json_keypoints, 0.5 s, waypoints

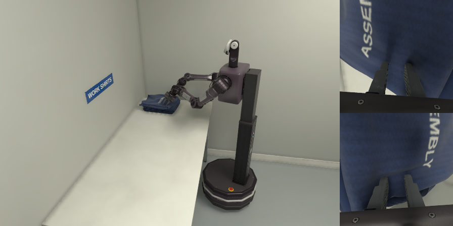R 728 -174 891, 55 13 -83, 80 20 56, 25. L 703 2 890, 55 13 -83, -80 -20 -56, 25. Base. Camera -447 1798 1909, 46 -75 -47, -86 -50 -4
{"right": {"points": [662.3, -190.1, 989.8, 710.0, -178.6, 878.0, 746.2, -169.5, 903.5]}, "left": {"points": [637.5, -13.2, 989.0, 685.2, -2.2, 877.2, 721.1, 7.0, 902.5]}, "base": [0.0, 0.0, 0.000]}

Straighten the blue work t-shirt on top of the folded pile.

{"right": {"points": [655.6, -196.4, 988.4, 702.8, -185.0, 876.3, 739.4, -175.8, 901.9]}, "left": {"points": [623.2, -21.2, 987.7, 669.8, -9.5, 875.4, 706.5, -0.3, 900.8]}, "base": [-0.1, 0.0, 0.000]}
